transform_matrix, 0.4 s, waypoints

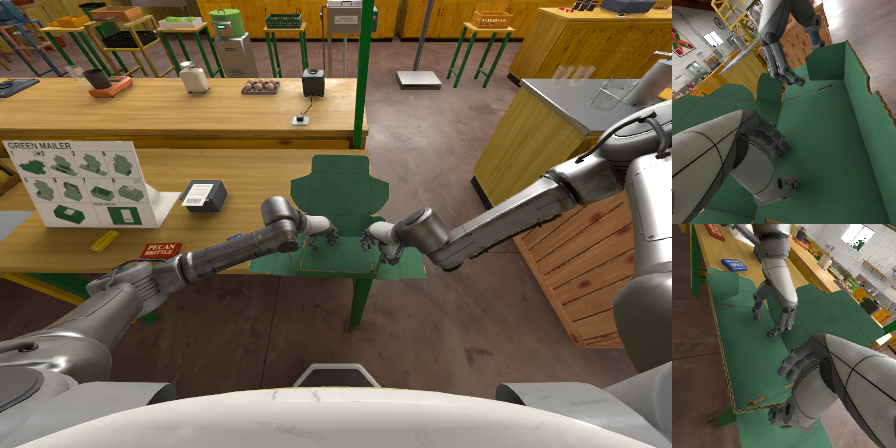R 487 -121 864, -5 -3 -100, 79 61 -6, 47, tips 13 18 134, 25 81 135, 7 82 135, -11 82 131. L 547 46 818, 1 -1 -100, -46 89 -1, 39, tips 15 -26 133, 24 -83 135, 6 -81 135, -11 -82 131. Base. Head 0 52. Camera 129 -1 1463, 62 0 -78, 0 -100 0
right matrix: -0.611 0.790 -0.048 0.487 0.791 0.611 -0.034 -0.121 0.003 -0.059 -0.998 0.864; gripper: 0.047; thumb: 0.013 0.018 0.134; index: 0.025 0.081 0.135; middle: 0.007 0.082 0.135; ring: -0.011 0.082 0.131
left matrix: -0.886 -0.463 0.007 0.547 -0.463 0.886 -0.008 0.046 -0.002 -0.010 -1.000 0.818; gripper: 0.039; thumb: 0.015 -0.026 0.133; index: 0.024 -0.083 0.135; middle: 0.006 -0.081 0.135; ring: -0.011 -0.082 0.131
base: 0.000 0.000 0.000
head: 0.001 0.899

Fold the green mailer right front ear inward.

right matrix: -0.755 0.655 -0.035 0.475 0.656 0.754 -0.034 -0.067 0.005 -0.048 -0.999 0.868; gripper: 0.043; thumb: 0.014 0.023 0.134; index: 0.025 0.082 0.135; ring: -0.011 0.083 0.131
left matrix: -0.886 -0.463 -0.003 0.545 -0.463 0.886 0.005 0.049 0.001 0.006 -1.000 0.808; gripper: 0.044; thumb: 0.014 -0.020 0.134; index: 0.025 -0.081 0.135; middle: 0.006 -0.081 0.136
head: 0.003 0.899
